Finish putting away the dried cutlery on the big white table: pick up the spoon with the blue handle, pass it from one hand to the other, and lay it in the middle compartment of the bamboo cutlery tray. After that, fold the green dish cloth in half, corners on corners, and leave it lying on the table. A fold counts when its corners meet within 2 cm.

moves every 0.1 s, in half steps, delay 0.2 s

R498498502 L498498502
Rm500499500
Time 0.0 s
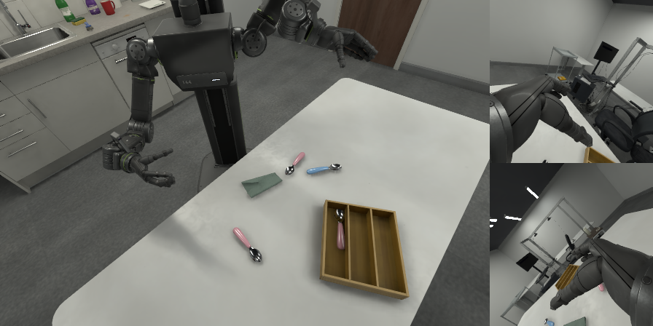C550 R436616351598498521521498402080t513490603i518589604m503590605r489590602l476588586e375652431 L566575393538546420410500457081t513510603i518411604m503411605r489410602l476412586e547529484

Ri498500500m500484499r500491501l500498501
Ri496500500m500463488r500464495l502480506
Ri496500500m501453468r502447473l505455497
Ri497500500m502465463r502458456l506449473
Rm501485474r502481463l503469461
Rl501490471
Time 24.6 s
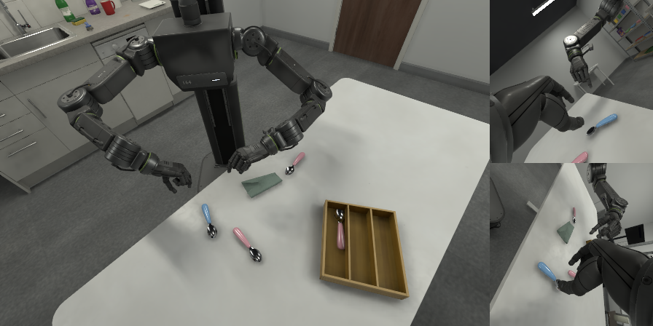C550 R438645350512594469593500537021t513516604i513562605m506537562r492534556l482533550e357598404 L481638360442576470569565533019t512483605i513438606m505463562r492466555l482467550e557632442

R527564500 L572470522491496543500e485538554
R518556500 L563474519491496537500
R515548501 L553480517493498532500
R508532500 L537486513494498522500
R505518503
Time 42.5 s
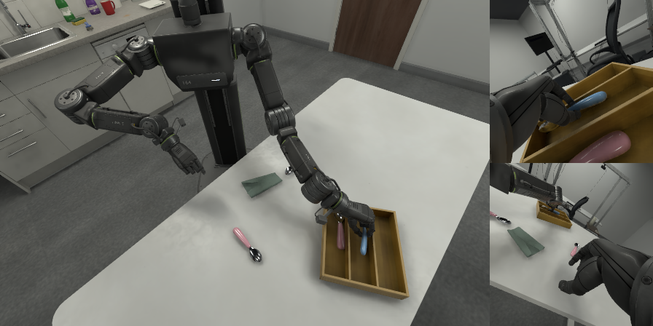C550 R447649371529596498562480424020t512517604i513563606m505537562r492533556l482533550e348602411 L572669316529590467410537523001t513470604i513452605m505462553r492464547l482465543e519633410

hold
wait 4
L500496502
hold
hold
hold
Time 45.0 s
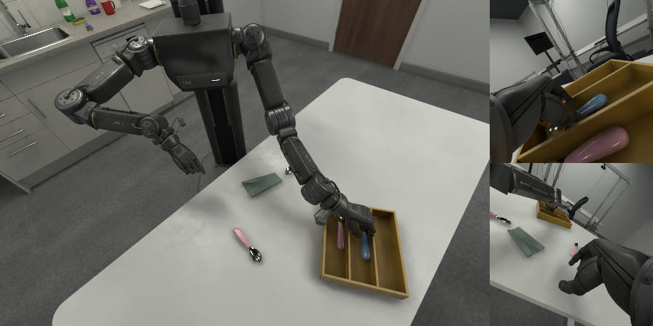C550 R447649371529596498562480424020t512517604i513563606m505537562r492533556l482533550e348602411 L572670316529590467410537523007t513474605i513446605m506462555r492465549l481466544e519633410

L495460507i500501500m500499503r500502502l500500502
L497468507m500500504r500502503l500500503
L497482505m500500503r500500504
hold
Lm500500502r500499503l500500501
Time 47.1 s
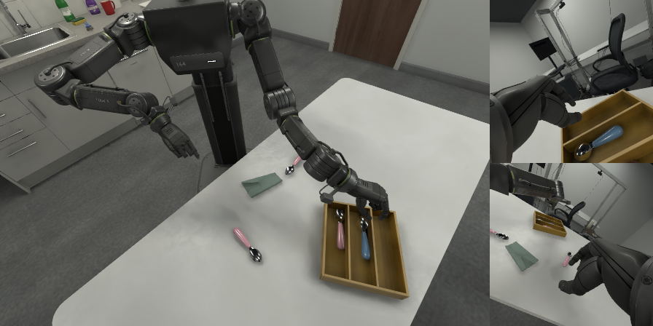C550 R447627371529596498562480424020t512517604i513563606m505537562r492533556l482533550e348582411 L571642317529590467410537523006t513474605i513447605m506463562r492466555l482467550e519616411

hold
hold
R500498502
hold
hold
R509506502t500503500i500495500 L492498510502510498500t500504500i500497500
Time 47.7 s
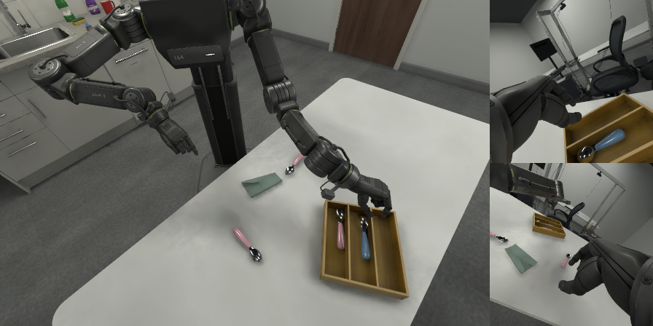C550 R447624371529596498562480424020t512517604i513563606m505537562r492533556l482533550e348577411 L571639317529590467410537523006t513474605i513447605m506463562r492466555l482467550e518610411

R517516503502502502500t500505500i500494500 L484500520503520497500t500507500i500494500
R527526502505502503500i500494499 L476504530505532497500
R533530503507502503500t500504500i500495499 L469506537507538496500
R539536502507504503500t500503500i500496500 L466508542509544494500
R545542501509504502500t500503500 L462506545509546494500
R549548500509504502500t500503499i500497499r500500499 L462508545509548494500
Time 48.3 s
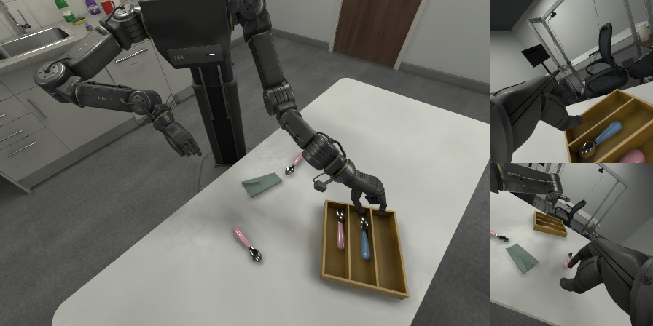C550 R451627371528596500561482423012t513521604i513556605m505537562r492533556l482533550e352580409 L567639321525591466415538536016t512480605i513441605m506463562r492466555l482467550e519618418

R551550499509504502500t500501500i500499500 L462508543509548494500
R551552501509504504500t500502499i500496499 L462510543511548494500
R551550501509504504500t501508498i502491498m500500498r500501498l500500498 L460508543511548494500
R551550501509504504500t500500501i500501500m499500500r500501500l500499500e564524482 L460508545511548496500
R551550501509506504500t500502500i500499500m499500500e564524484 L460508545509548496500
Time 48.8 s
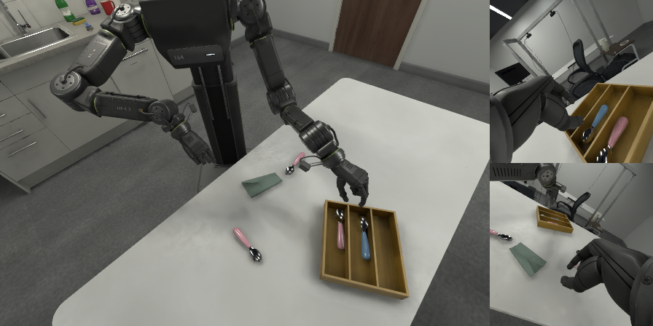C550 R461637371526596506559489420007t513525604i513552605m505537562r492533555l482533550e363586405 L560641329518592465434538564016t512481605i513441605m506463562r492466555l482467550e523627433

R551552501509506504500t500496501i499506501m500500501r500500501l500500501 L462508545509548496500
R552552503509504502500t500498501i499504501 L462510543509548496500
R550552504509504502500 L462508543511548496500
R547552509 L460508543511548496500
R541550512504502501500 L460508543511548496500
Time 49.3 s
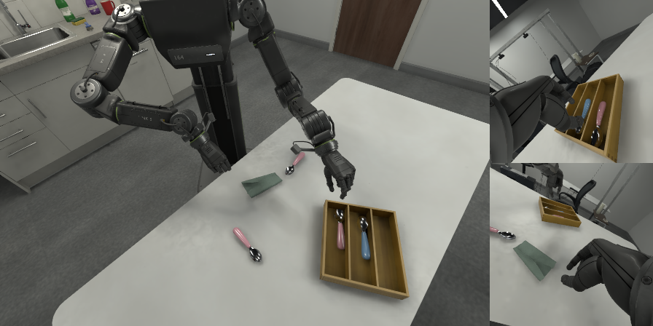C550 R472648371523597512557496418006t513526604i513552605m505537562r492534555l482533550e376592402 L552643338511594467461535585016t512481605i513441605m506463562r492466555l482467550e533629446

R536546517 L460510543511548496500
R528540519 L462508543509548496500
R523536520 L462508543509548496500
R518530517 L462508543509548496500
R515524513 L462508543511548496500
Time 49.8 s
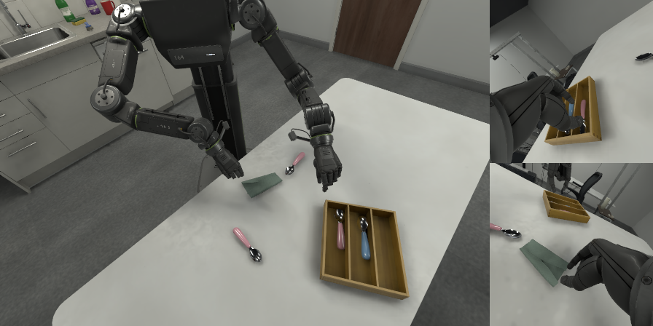C550 R481659373523596515556500417007t513525605i513553605m505537562r492534555l482533550e386599403 L543645347504596471493529595016t512481605i513441605m506463562r492466555l482467550e544626455

R508514509 L460508543511548496500
R503506505 L462508543511548496500
L462508543511548496500
L462508543511548496500
L462510543511548496500
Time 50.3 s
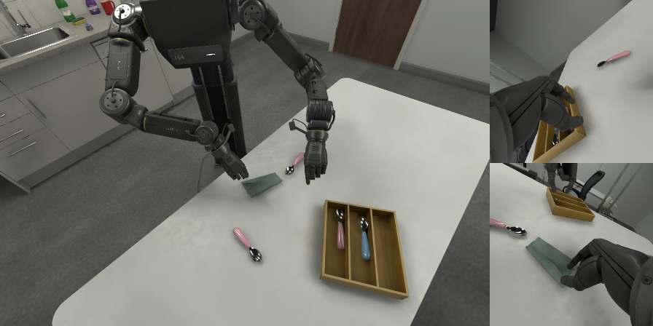C550 R484664375523596515556500417007t513525605i513553605m505537562r492534555l482533550e389602404 L535648356499597478527522594016t512481605i513441605m506463562r492466555l482467550e553619460

L462510543511548494500
L462508541509548494500
L462508541509548494500
L460508541511548496500
L460508543511548496500
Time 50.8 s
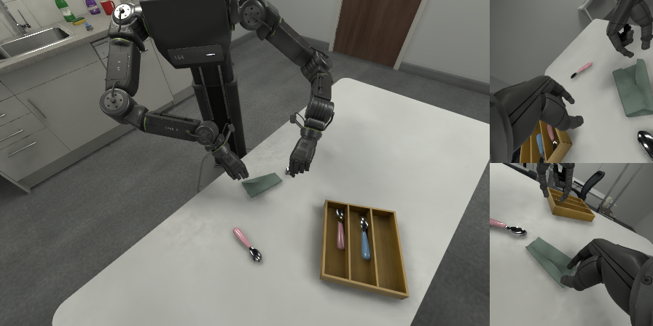C550 R484664375523596515556500417007t513525605i513553605m505537562r492534555l482533550e389602404 L527650364497599486558513580016t512481605i513441605m506463562r492466555l482467550e559613461

L460508543511548496500
L460508543511548496500
L460508541511548494500
L455512540509546494500
L446528536507538496500
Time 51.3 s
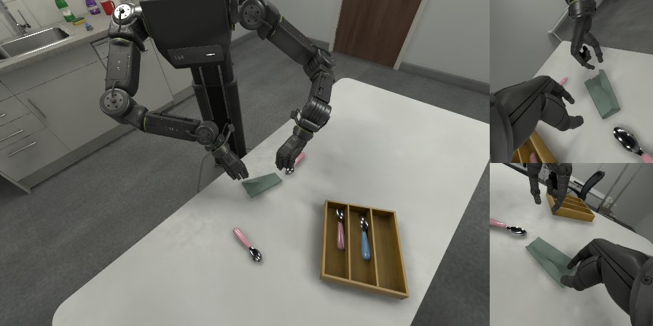C550 R484664375523596515556500417007t513525605i513553605m505537562r492534555l482533550e389602404 L519652373497600494583506556016t512481605i513441605m506463562r492466555l482467550e560610458

L439546529505530497500
L441556521504518499500
L449552511
L466536505
hold
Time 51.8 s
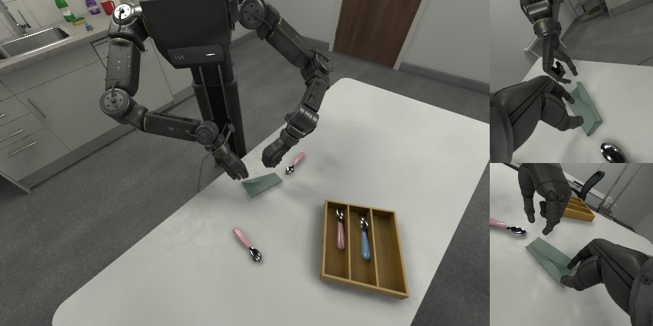C550 R484664375523596515556500417007t513525605i513553605m505537562r492534555l482533550e389602404 L509659380500600499594501533016t512481605i513441605m506463562r492466555l482467550e557613455

hold
hold
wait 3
R496498501 L498500502
Re501492496
hold
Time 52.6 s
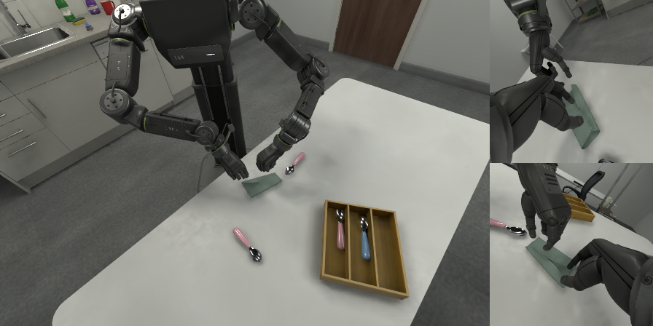C550 R484664375523596515556500417007t513525605i513553605m505537562r492534555l482533550e389602404 L505663380499600500595501532016t512481605i513441605m506463562r492466555l482467550e554616454

hold
hold
R501518504500502500500 L494516501
R505536503 L490534500502500498500
R505554505502502500500 L490552500
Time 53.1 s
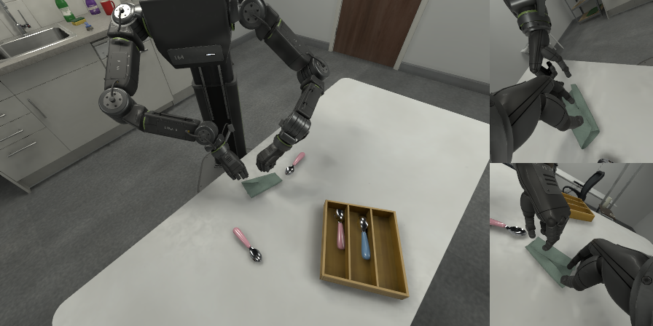C550 R484663375523596515556500417007t513525605i513553605m505537562r492534555l482533550e389601404 L505664380499600500595501532016t512481605i513441605m506463562r492466555l482467550e554616454

R505556503 L492556500
R501552504 L494552501
R500540502 L496540501
R498524502 L497524503
hold
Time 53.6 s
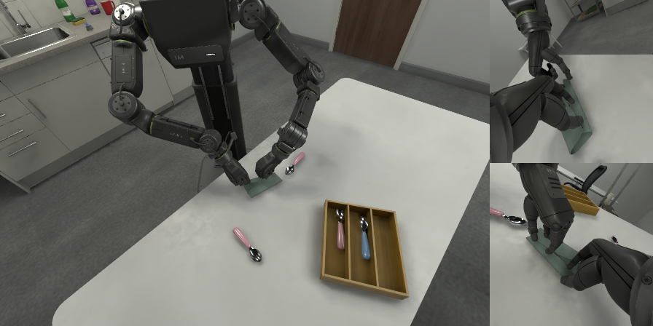C550 R485674375523596516555501417007t513525605i513553605m505537562r492534555l482533550e392606407 L503674380500600501595500532016t512481605i513441605m506463562r492466555l482467550e551619454

Li500499500
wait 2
R498502502t500507499i501496500 Lt501495500i500504500
hold
Rt500506500i500496500 Lt500495500
Rt500504500i500496500 Lt500495500i500504500
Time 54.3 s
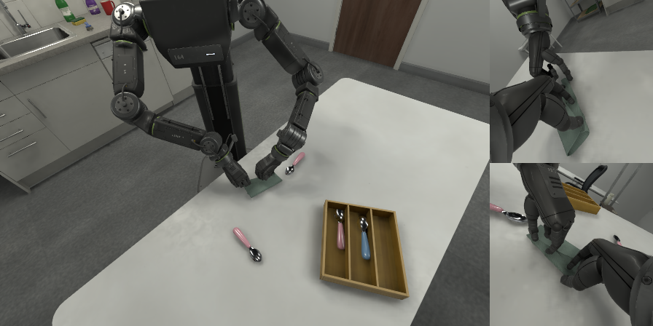C550 R485676375523596515555500417005t513526605i513552605m505537562r492534555l482533550e393608408 L503675380500600500595500532016t512481604i513442605m506463562r492466555l482467550e550620453

Rt500503500i500496500 Li500504500
Rt499505500i500495500 Lt500496500i500505500
Ri501495500 Lt501495500i501506500
Rt500506499i501495499 Li501507500
Rt500508499i500498499 Lt500495500i500503499
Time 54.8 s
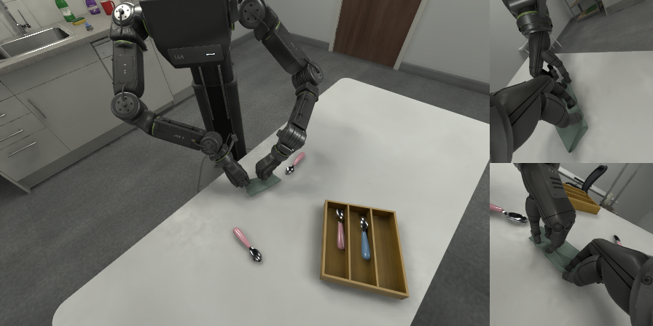C550 R485676376523596515555500417000t513532605i513547606m505537562r492534555l482533550e393608408 L503675380500600500595500532008t512474605i512445606m506463562r492466555l482467550e550620453

Rt500511497i501489497 Lt500495500
Rt501518493i503482493m500500497r500500498l500500498 Lt500495500
Rt503525490i505474489l501500498 Lt500495500
Rt503527490i505476489r500500498 Lt500495500i500502500
Rm500500497r500500498l501501498 Lt500495500
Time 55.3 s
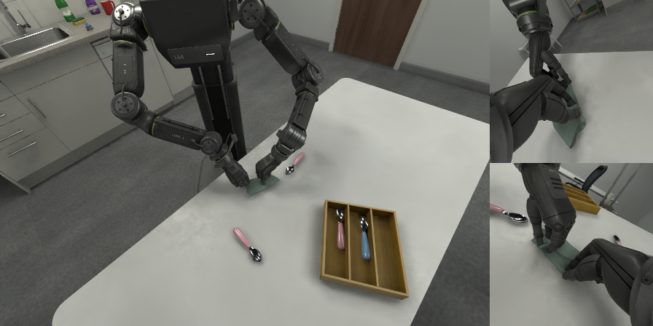C550 R485676376523596515555500417000t513533606i514545606m505537562r492534555l482533550e393608408 L503675380500600500595500532001t512468605i513446606m506463562r492466555l482467550e550620453

Rt502527489r500500498 Lt500494500i500502500
Rm500500497r500500498l500500498 Lt501494498i501507498
Rm500500497r500500498l500500498 L500506502t501487495i502515496m500501498r500500498l500500498
Rr500500498 Lt502479492i504523492m500500497
Rm500500498r500500498l500500498 Lt502478491i504524491r500500497l501500498
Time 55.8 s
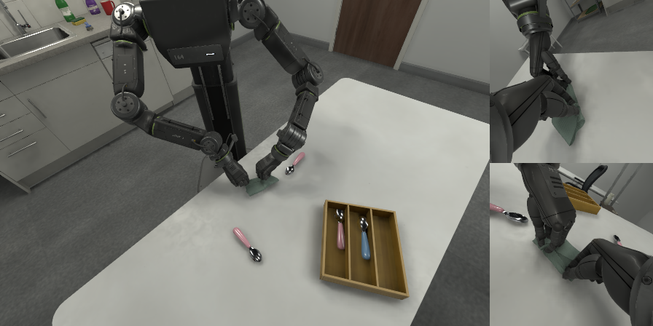C550 R485676376523596515555500417000t513534606i514545606m505537557r492534551l483534547e393608408 L503675380500600500595500532000t512463605i512445606m506463562r492466555l482467550e550620454

Rm500501498r499500498 Lm500500497l501500498
Rl500501498 Lr500500498
Rr500501499 Lm500500497r500500498l500500498
Rr500501499 Lr500500498l500500498
Rr500501499l500501499 Lm500500497r500500498
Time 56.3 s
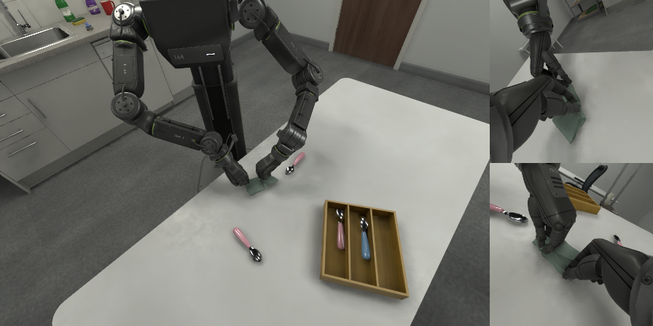C550 R485676376523596515555500417000t513534606i514545606m505538553r491534548l482534544e393608408 L503675380500600500595500532000t515461605i518446606m506463558r492466552l483467547e550620453

Rr500501499 L501506504500500498500r500500498l500500498
Lm500500498r500500498l500499498e518480488
Lm500500498e536458476
Lr500499499e547440463
Lm500499498l500499499e545434460
Lr499499499e538434459
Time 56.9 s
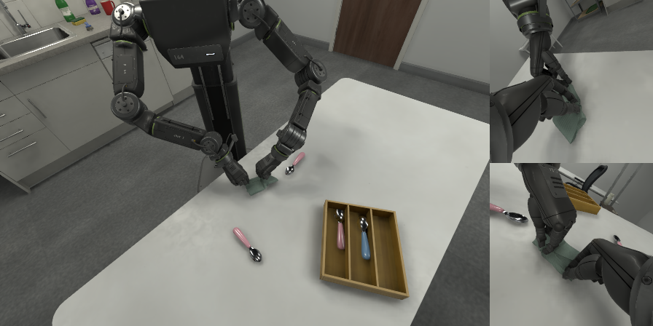C550 R485676376523596515555500417000t513534606i514545606m505538553r492536547l482535542e393608408 L503675380500600500595500532000t515462605i518447606m506463554r492466548l482466543e552617452

Lr499499499e530438459
Le524440458
Lr500499499e520444459
Le514446460
L503506503
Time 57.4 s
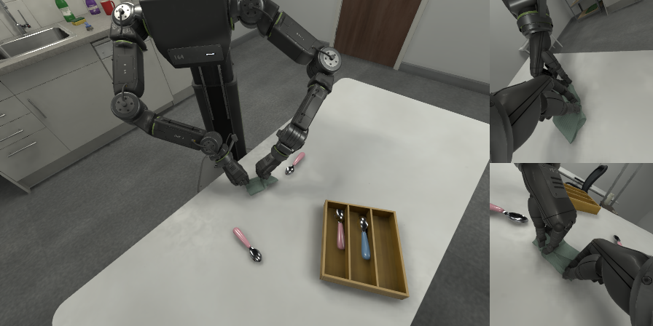C550 R485676376523596515555500417000t513534606i514545606m505538553r492536547l482535542e393608408 L503675380500600500595500532000t515462605i518447606m506462552r491465547l482465543e560604444

Le504476481
hold
hold
hold
hold
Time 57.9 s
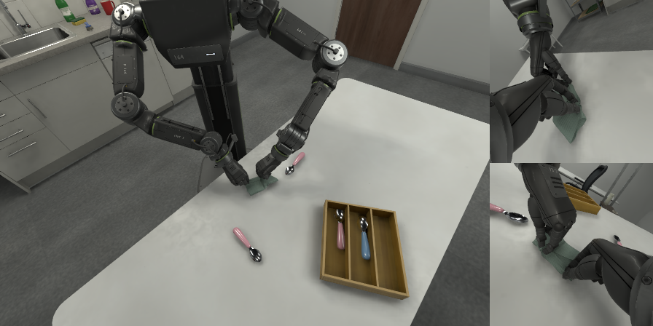C550 R485676376523596515555500417000t513534606i514545606m505538553r492536547l482535542e393608408 L503675380500600500595500532000t515462605i518447606m506462552r492464547l482465542e562596439

R497488497 L504492501
R499470494 L505474497502500500500
R499444486e491464477 L506448489509500502500
R498422482 L502426479516502509500
R494408473 L498412472526502515500
R491400469 L495404464531502520500
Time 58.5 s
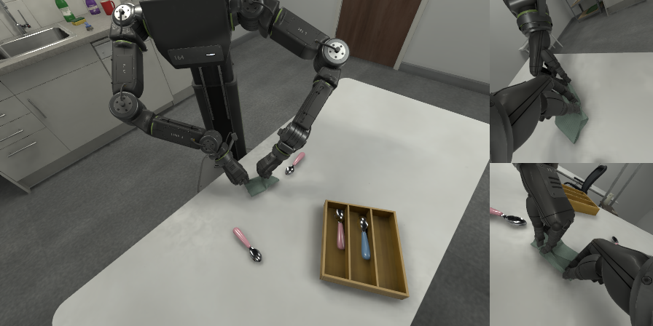C550 R485672374523596516555500417000t513534606i514545606m505538553r492536547l482535542e393606406 L504672379500600501595500532000t515462605i518447606m506462552r492464547l482465542e563595439

R490398463 L494400460534504524500
R490398463e488434472 L493400458536504525500
R491402465 L494406460536504525500
R491410469 L495416466531502522500
R493438479 L495442478522502516500
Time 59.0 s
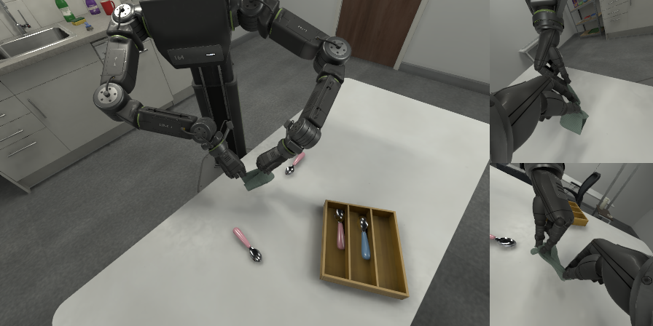C550 R484653368523596515555500417000t513534606i514545606m505538553r492536547l482535542e389594400 L503653372487597522595506531000t515462605i518447606m506462552r492464547l482465542e561592432

L496468491
L498488498
hold
hold
hold
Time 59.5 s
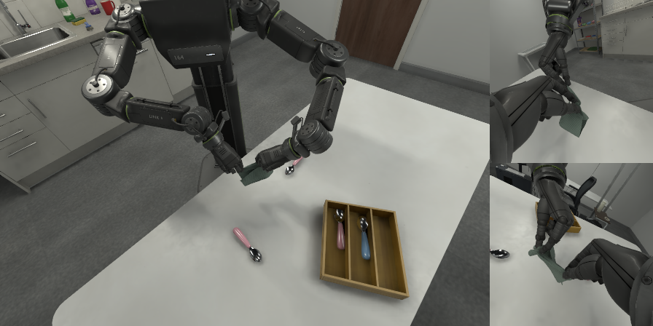C550 R483641363523596516555500417000t513534606i514545606m505538553r492536547l482535542e388587398 L502642368477590536594512531000t515462605i518447606m506462552r492464547l482465542e557591426

hold
hold
L498500502
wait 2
R498434502 L498436502
R498398502e493444485 L497400503e520448498
R498486500e502490498 L498486502e504478491
R497602505e517550515 L497602505e476526485
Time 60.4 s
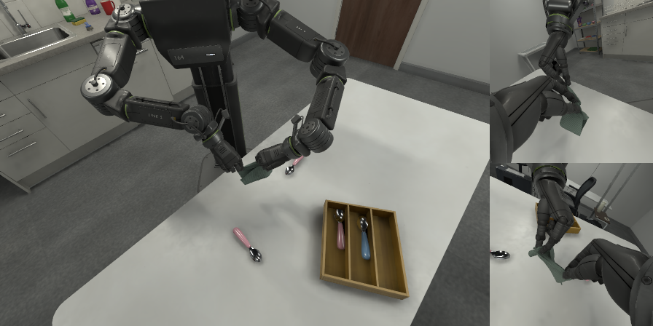C550 R483636363523596516555500417000t513534606i514545606m505538553r492536547l482535542e388586397 L502638368477590536594511531000t515462605i518447606m506462552r492464547l482465542e557591426

R497556503e509528506 L498554502e488516490
R498436500e494464491 L500436500e511472502
R498460500e497480495 L500460502e509484502
R498578509e515544513 L498578509e478536492
R498604509 L496602509
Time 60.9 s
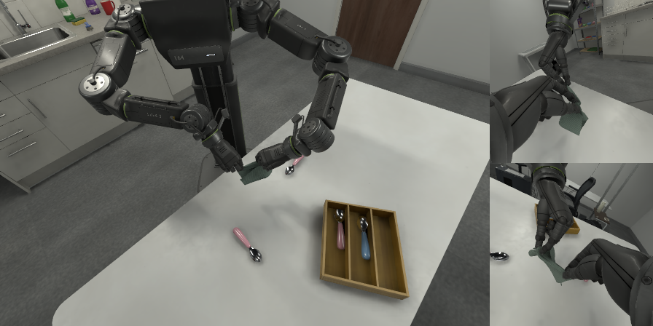C550 R483634362523596516555500417000t513534606i514545606m505538553r492536547l482535542e388585397 L502636367477590536594512531000t515462605i518447606m506462552r492464547l482465542e558587425

R498530500 L498530500
R498468500 L500466500
R497462505
L497482507
hold
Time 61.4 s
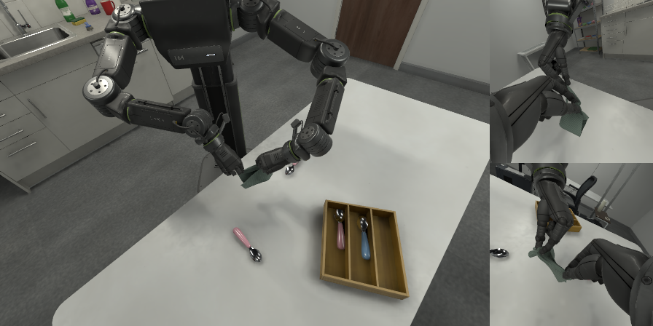C550 R483642363523596516555500417000t513534606i514545606m505538553r492536547l482535542e388587398 L502643368477590536594512531000t515462605i518447606m506462552r492464547l482465542e557590425

hold
hold
hold
hold
L498496502
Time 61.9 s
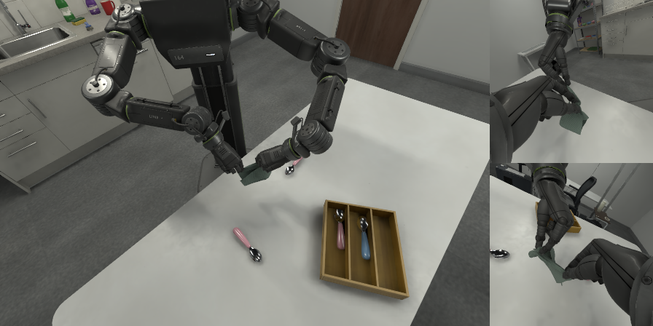C550 R483641363523596516555500417000t513534606i514545606m505538553r492536547l482535542e388587398 L502642368477590536594511531000t515462605i518447606m506462552r492464547l482465542e558589425

hold
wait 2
Lt500482492i498521491m500501501r500500501l500500501
Lt499495497i497513495m500501504r500500503l501501503
Lt499511499i498501498m500502506r500502507l501502506
Lt500515499i498496499m500501508r500501504l500501504
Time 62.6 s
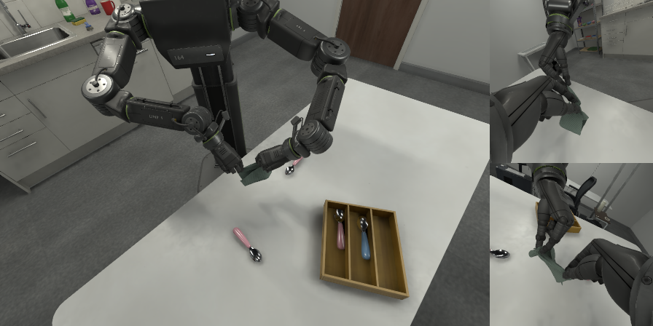C550 R483641363523596516555500417000t513534606i514545606m505538553r492536547l482535542e388587398 L502642368477590536594511531000t514462605i517447606m506462552r492464547l482465543e558589425

Lt501515499
Lm499499504r500500502l500500501
Lt500504500
Lt500500501m500500501l500500501
Lr500500502l500500501
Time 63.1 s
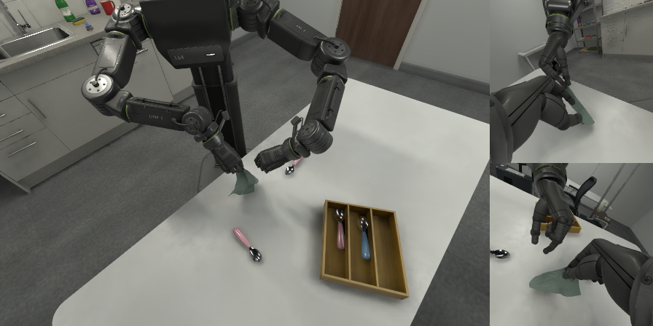C550 R483641363523596516555500417000t513534606i514545606m505538553r492536547l482535542e388587398 L502642368477590536594512531012t513478604i513443605m505464561r492466553l482467548e558589425

Lt500499500l500500501
R497496503 L500490502
R498492502 L508476498500498498500l501500501
R498486502 L521464502499490496500
R498482502 L540458514499478494500
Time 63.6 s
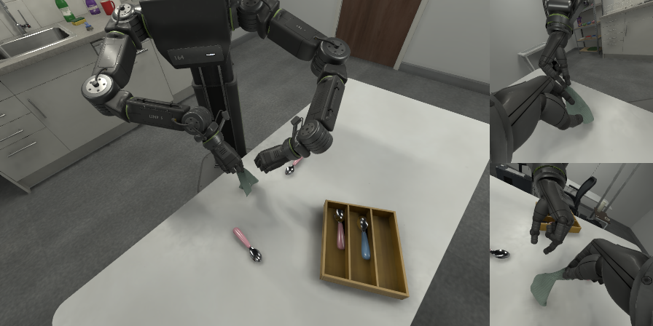C550 R483641363523596516555500417000t513534606i514545606m505538553r492536547l482535542e388587398 L502642368477590536594512531012t513478604i513443605m506464562r492466556l482467549e558589425

R498476502 L550466522498468492500
R498474502 L547482521498462490500
R498470502 L540498514498458488500
R496470501 L534508505496458489500
R496470501 L531514502496458489500
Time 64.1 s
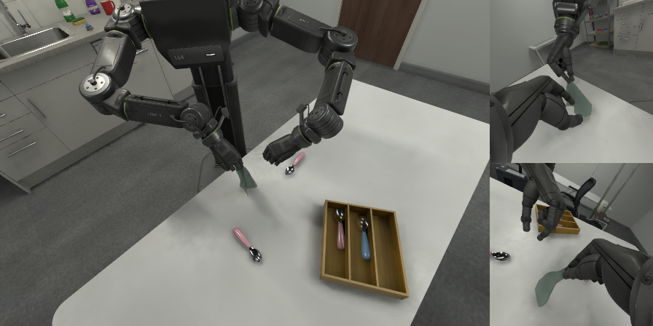C550 R483637363523596515555500417000t513534606i514545606m505538553r492536547l482535542e388585397 L510635370476592532589508545012t513478604i513443605m506464562r492466556l483467550e565584433

R498470502 L531516502496458489500
R498474502 L531516504498456488500
R498478502 L531514504498456488500
R498484502 L529514504496456489500
L529516502496458489500
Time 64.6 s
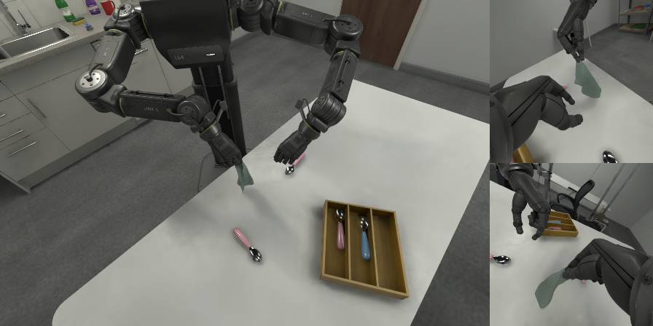C550 R483631363523596516555500417000t513534606i514545606m505538553r492536547l482535542e387582396 L517638370475594522572503570012t513478604i513443605m506464562r492466556l483467550e570580443

L525514503496462491500
L523510501496468491500
L515506503499476494500
L509502502499486496500
hold
